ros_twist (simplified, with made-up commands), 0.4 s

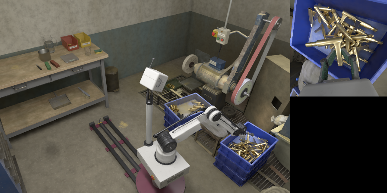R 934 -141 449, 43 -7 -90, -72 -63 -30, 21. Base. Camera -759 -963 2179, 41 69 -60, 86 -51 1

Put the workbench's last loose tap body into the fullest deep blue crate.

twist: {linear: {x: 0.002, y: -0.002, z: -0.140}, angular: {x: 0.00, y: 0.00, z: 0.00}}
gripper: {position: 0.000}
cmd_vel: {linear: {x: 0.000, y: 0.000}, angular: {z: 0.000}}
